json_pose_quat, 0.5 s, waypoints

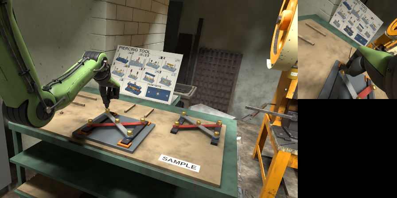R 547 -188 84, 0 0 -100, 100 -10 0, 0, tips 12 41 124, 18 51 126, 7 43 69, -10 41 62. Base. Camera -205 -603 427, 90 28 -34, 34 -94 10
{"arm": {"position": [0.547, -0.188, 0.084], "rotation": [0.003, 0.740, 0.672, 0.000], "gripper": 0.000, "thumb": [0.012, 0.041, 0.124], "index": [0.018, 0.051, 0.126], "middle": [0.007, 0.043, 0.069], "ring": [-0.010, 0.041, 0.062]}, "base": [0.000, 0.000, 0.000]}

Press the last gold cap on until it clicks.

{"arm": {"position": [0.550, -0.185, 0.059], "rotation": [0.002, 0.737, 0.676, 0.000], "thumb": [0.015, 0.050, 0.121], "index": [0.019, 0.041, 0.121]}}
